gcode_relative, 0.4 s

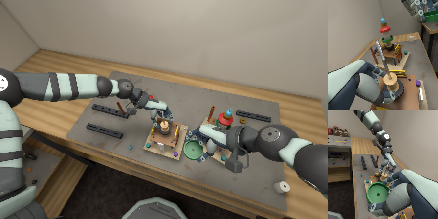R 378 -91 242, -39 38 -84, 71 71 0, 34, tips 12 8 104, 12 72 106, 5 38 54, -8 35 48. L 478 42 145, -40 -34 -85, -64 77 0, 26, tips 12 -13 105, 12 -66 106, 5 -37 62, -8 -34 55. Base. Camera 219 -87 675, 50 23 -83, 32 -94 -7

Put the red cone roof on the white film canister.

T1 G91 G1 X0.0 Y0.0 Z0.0 A0.0 B0.0 C0.0 S18.5
T2 G91 G1 X29.4 Y24.0 Z17.6 A0.0 B0.0 C0.0 S27.0
T2 M100 (thumb) 0.2 2.0 0.1
T2 M100 (index) 0.1 -1.3 0.0
